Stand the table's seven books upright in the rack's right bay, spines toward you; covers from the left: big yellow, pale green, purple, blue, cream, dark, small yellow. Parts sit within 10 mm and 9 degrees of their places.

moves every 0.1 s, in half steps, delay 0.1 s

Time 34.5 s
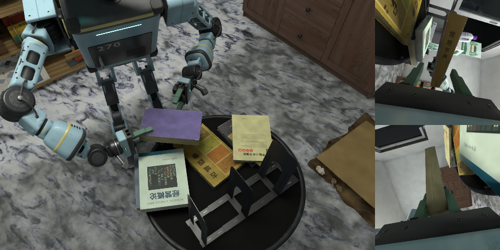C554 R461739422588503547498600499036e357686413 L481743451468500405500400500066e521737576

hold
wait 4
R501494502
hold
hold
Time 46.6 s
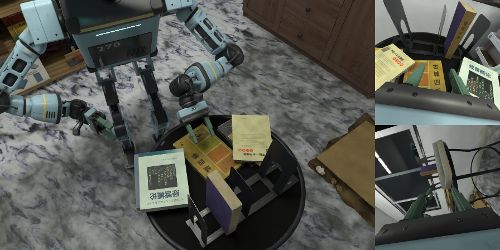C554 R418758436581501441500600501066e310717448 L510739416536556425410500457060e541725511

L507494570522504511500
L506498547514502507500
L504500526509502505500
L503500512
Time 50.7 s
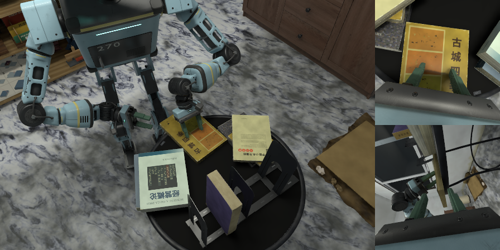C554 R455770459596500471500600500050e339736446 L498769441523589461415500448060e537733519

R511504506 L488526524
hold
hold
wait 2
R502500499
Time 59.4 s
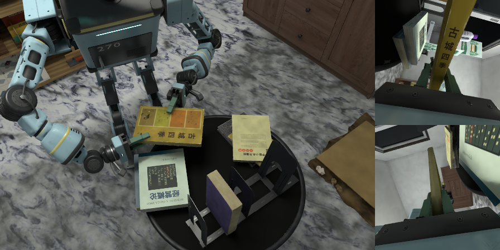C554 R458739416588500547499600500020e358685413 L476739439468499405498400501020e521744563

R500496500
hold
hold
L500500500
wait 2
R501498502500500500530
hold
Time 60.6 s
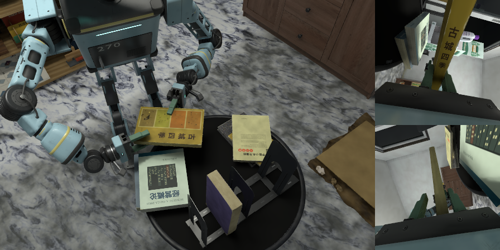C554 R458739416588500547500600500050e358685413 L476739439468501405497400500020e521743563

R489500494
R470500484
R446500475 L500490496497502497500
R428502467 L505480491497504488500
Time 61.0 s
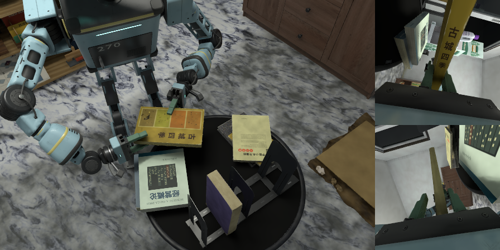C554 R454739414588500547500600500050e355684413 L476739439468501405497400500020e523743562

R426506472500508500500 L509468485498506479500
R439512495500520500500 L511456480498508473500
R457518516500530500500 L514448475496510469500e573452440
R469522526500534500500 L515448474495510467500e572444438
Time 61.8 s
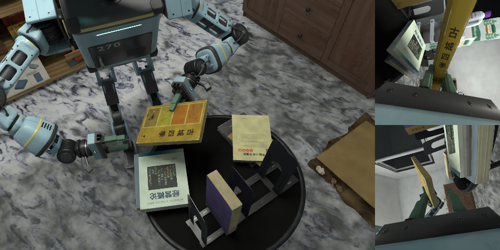C554 R434745417599500511500600500050e325691424 L481722429461520410454411501020e552720537

R474522530500536500500 L524476473497492467500
R474522530500536500500 L522488474496486469500
R474522530498534501500 L520496475497484471500
R472522531498534501500 L520502475497480471500
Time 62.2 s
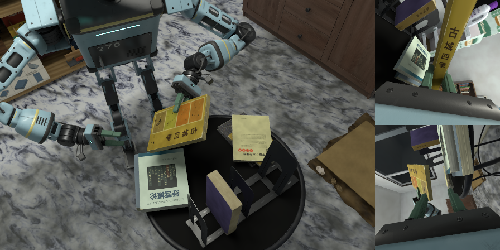C554 R429750424599500485500600501050e314700434 L486719423474529408434425495020e552717528

R472522531500536500500 L522504476497480471500
R472522531500536500500 L521506478498480473500
R472522531498534501500 L523504477498478473500
R472522531498532501500 L521502478498478473500
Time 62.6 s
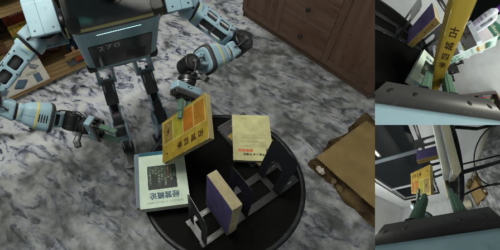C554 R423754430591501459500600501050e311709442 L491721418496533406421442483020e547722520

R476518525500528500500 L521502478497480471500
R483512518500520500500 L521504478497480471500
R490506513500512500500 L521504478498480473500
R495504509500506500500 L520502481499480472500
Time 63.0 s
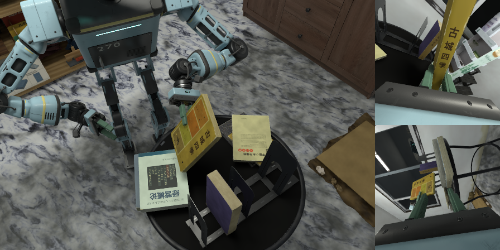C554 R418758435582501443500600501050e311715446 L496722413519532407414460469020e542725512

L522508480499480470500
R500500500500502500500 L521522478500482470500
R500500500 L521540476502484469500
L519554477502488469500
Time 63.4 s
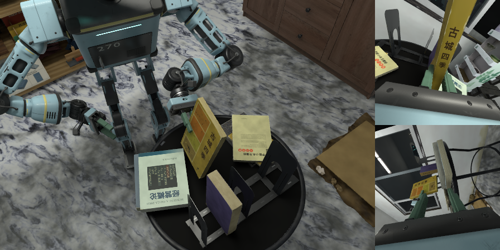C554 R418758436581501441500600501050e312716446 L501726408539527412413481455020e536728506

L517556482501492471500
L513542488501494480500e490504491
L508524492500496489500
L502510495500498494500
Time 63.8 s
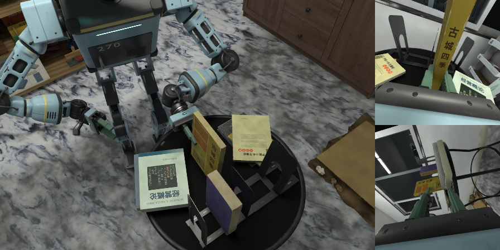C554 R418758436581501441500600501050e312716446 L504738405549522416414498450020e534729504

L499502498
L500500500498500496500
hold
hold
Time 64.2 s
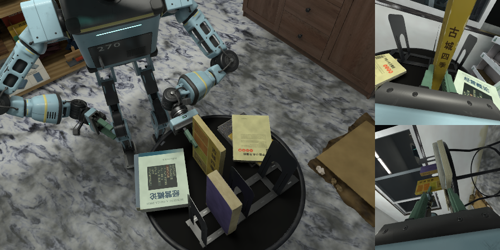C554 R418758436581501441500600501050e312716446 L505739404550522416414500449020e533729504

hold
hold
L500496500497500497500
R498502501 L501494502
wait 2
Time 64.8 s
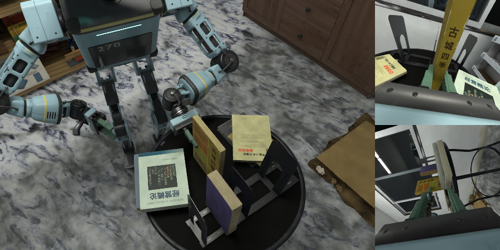C554 R418758436581501441500600501050e312716446 L505739404550522416414501449020e534729504

L498496501
hold
L501496497497500497500
L510498487494500496500
L519498473491500495500
L526498459
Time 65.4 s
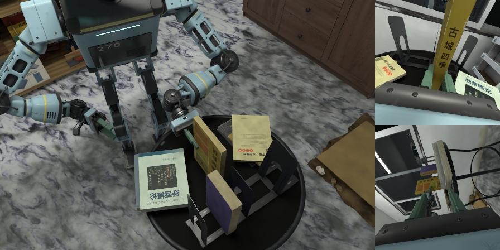C554 R418758436581501441500600501050e312716446 L508739400550518415414501449020e534729503

L531498448
L532500446
L534498445
L532500446
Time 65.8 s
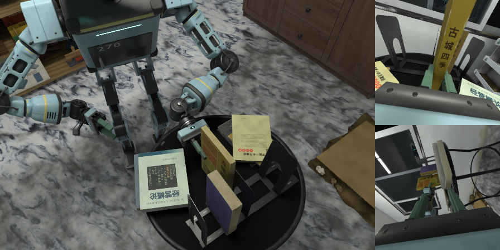C554 R418758436581501441500600501050e312716446 L514740390550519415414501449020e533726498

L534498445
L534500445
L532498446
L527498454
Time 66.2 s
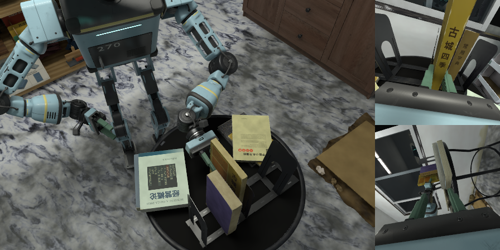C554 R418758436581501441499600501050e312716446 L522741376550519415414501449020e530723492

L520496466
L511496480
L505496491
L501496497
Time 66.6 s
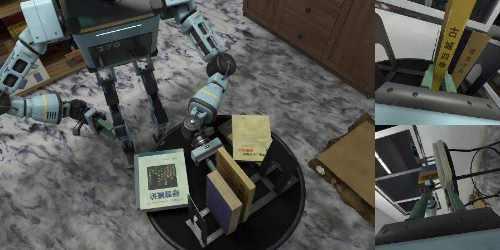C554 R418758436581501441500600501050e312716446 L525741372550519415414501449020e528722489

hold
hold
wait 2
L507498506
L513502510499502498500
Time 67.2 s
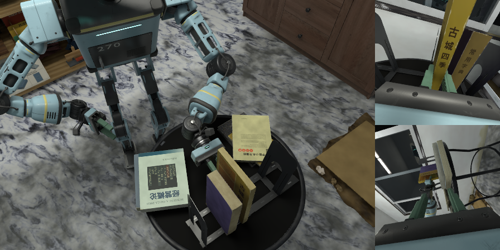C554 R418758436581501441500600501050e312716446 L526741373550519415414501449020e529722489

L512508508502500499500
L506514504505500502512
L503512503503498503500
hold
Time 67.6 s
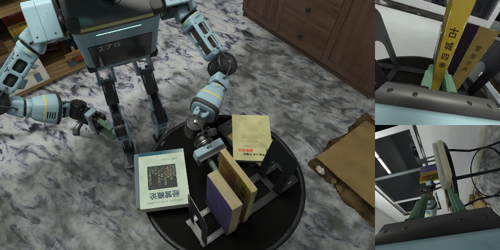C554 R418758436581501441500600501050e312716446 L527743373549522416413501450032e530722490

L501506502
L499504503
L489502520
L476500542
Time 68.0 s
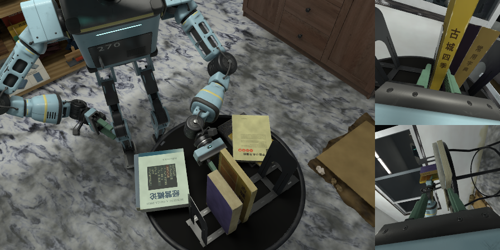C554 R418758436581501441500600501050e312716446 L526743375549522416414501449032e530722491

L460494560502502499500e521508530
L446484570503502501528
L438466564505504502500
L429456553510508504500
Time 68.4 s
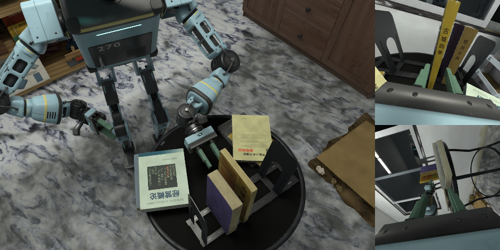C554 R418758436581501441500600501050e312716446 L515739389547524415413501451052e534724498

L423464534518514506500
L421476517525520507500
L421482509527524508500
L422484506527524508500
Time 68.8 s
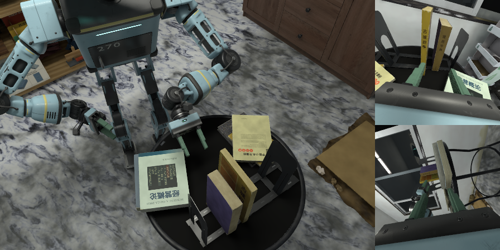C554 R418758436581501441500600501050e312716446 L498733394534540415407503464060e534722494

L422486506527522508500
L423486508527522508500
L426486509525522509500
L432488508523522508500
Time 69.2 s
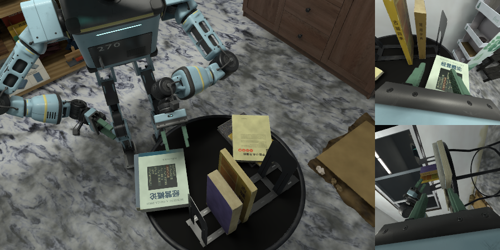C554 R418758436581501441500600501050e312716446 L481730395517558420402502481060e530718486

L447490507519516505500
L463494504515510505500
L479498502508506503500
L491498499503504501500
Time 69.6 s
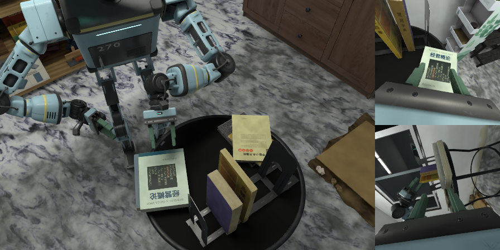C554 R418758436581501441500600501050e312716446 L472728396507567426400500490060e526715482

hold
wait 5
L500502500
hold
hold
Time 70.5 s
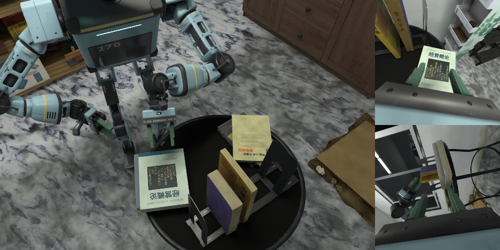C554 R418758436581501441500600501050e312716446 L472728396507567426400500491060e526715482

hold
L501516491507498501500
L501534480514494503500
L498552468521492504500
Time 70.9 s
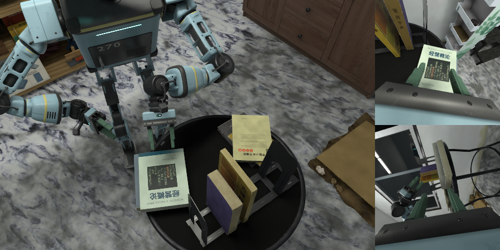C554 R418758436581501441500600501050e312716446 L472734393508572431401499488060e524715480

L497564460526490505500
L498572458529490503500
L498572458530490505500
L497566460528490506500
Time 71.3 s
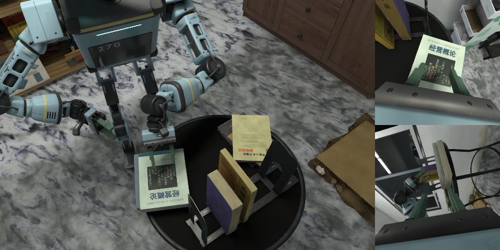C554 R418758436581501441500600501050e312716446 L471748385509585447402499481060e514715473

L497558467523490503500
L500548478514494503500
L500540489507496501500
L500534496
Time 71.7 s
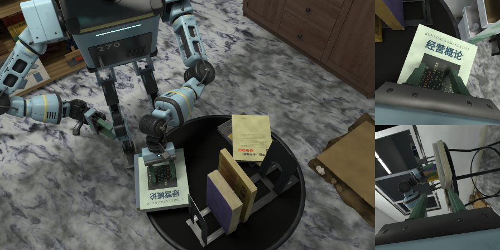C554 R418758436581501441500600501050e312716446 L471759380510591459403500476060e505713469

L499532503
L495524519
R504502498500500500508 L489524537
R522506500500506500500e525520492 L483526554
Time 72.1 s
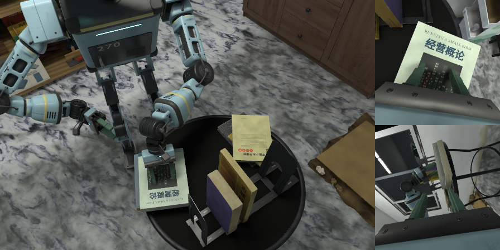C554 R418758436581501441500600501052e312716446 L470760382510590457403499476060e506716471

R541510500500514500500 L481526564
R564516498500522500500 L482526566
R572520496500526500500 L482526561
R562518498500522500500 L485526554
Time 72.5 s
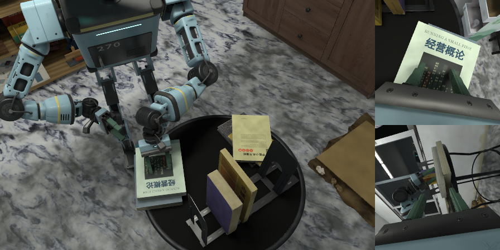C554 R430761436571500430500600500058e326729446 L466760394510589456403499476060e510720476

R543512500500516500500e557540507 L489526546
R524506501 L492526534
R511502500501504502500 L496526521
R504502498 L497526514
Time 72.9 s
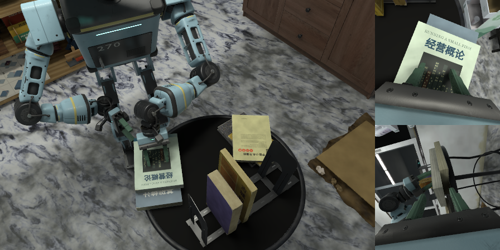C554 R437763436566500425500600500058e334735447 L464760399510589456403499476060e511722478

hold
hold
hold
R508500484 L499504513
R519502468 L500480515
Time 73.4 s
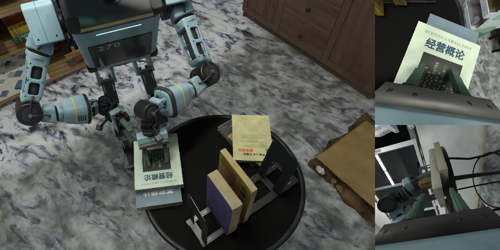C554 R437763436566501424499600500058e335735447 L464760399510590457403499476060e511722478

R526502463 L505452524499498509497
R529500464 L510438539492496516497
R531500466500498500500e525494481 L517458558488494522500
R531500466 L519482568485492528500
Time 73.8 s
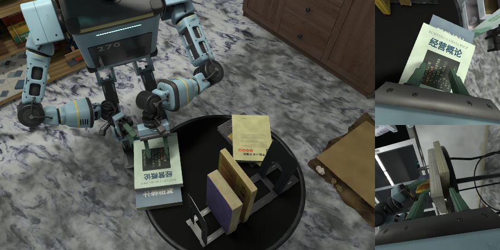C554 R443763428566500425499600500058e340735444 L465750406503589454404490474057e520723483

R528502467 L521492571484490530500
R522500474500500500460 L522492573484490530500
R512500487502500499460 L522490573484492530500
R504500494502500499460 L522490573484492530500
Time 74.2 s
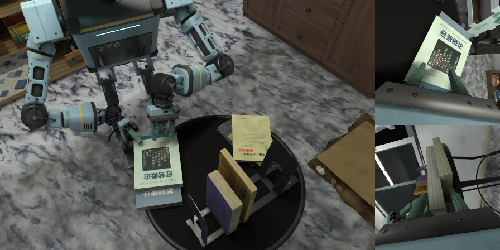C554 R449764422566500425500600500042e343734442 L470748422488582443411466470057e532730504

R502500499500500500465 L521490571482490529500
L522490569482490529500
L523490555484492530500
L525490540485492528500e528488599
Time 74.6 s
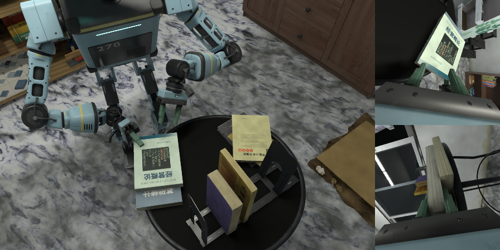C554 R449763421566500425500600500028e343734442 L475745438475569432423443470057e542731529

L524492521488492522500
L521494509492494516500
L512496502495498509500
hold
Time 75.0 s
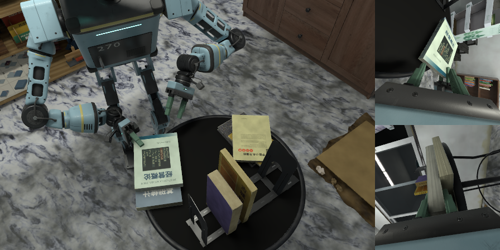C554 R449763421566500425500600500028e343734442 L480743442469559425435430472057e545728541

hold
hold
R500480500 L500500500499498503500
R501460497501494502500 L496500502495498509500
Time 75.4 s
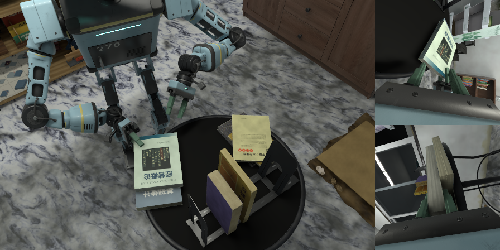C554 R449763421566501425499600501028e343734442 L480743442469558425436429472057e545728541

R503456492497482499500e477462471 L493500503494498511500
R504466488492472492500 L492500506493496514500
R503474486495468493500 L490500506492494516500
R503472486496468495500 L489500509490494517500
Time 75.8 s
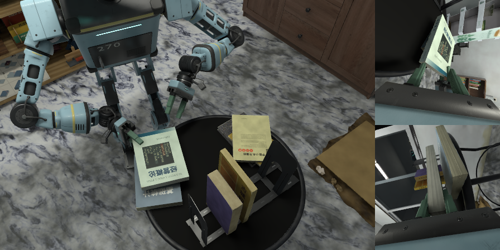C554 R449757420580504440497600503028e336724435 L478743443465550420444421475057e543730547

R503470486495466493500 L489500509488494518500
R501474487494466492500 L488500507489494520500
R500478489497466493500e486462482 L490498506489494520500
R502476488497466493500e493460479 L490498508489494520500
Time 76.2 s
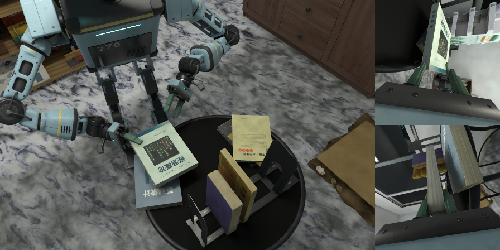C554 R449753417594503465497600501028e330713430 L475743445463537415458412480057e538733555

R502474488497466493500e500460478 L490500508489494520500
R500476489500468494500e509458475 L490500506489494520500
R501476491500468494500e519452468 L488498507489494520500
R501474491499466492500e531450466 L489498509489492520500
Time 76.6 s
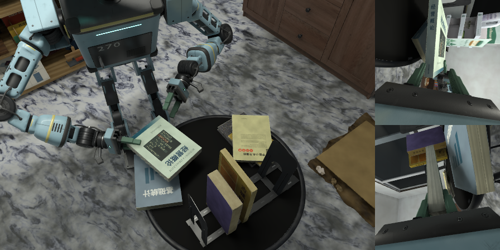C554 R449749414600504495496600500028e331702424 L473743446462522410474404487057e531737563

R500474494499464492500e540450466 L490500508488492518500
R498476494501466493500e544454469 L492500508490494517500
R498476494501466493500 L490498508491496519500
R497476493501464491500 L492498508491494519500
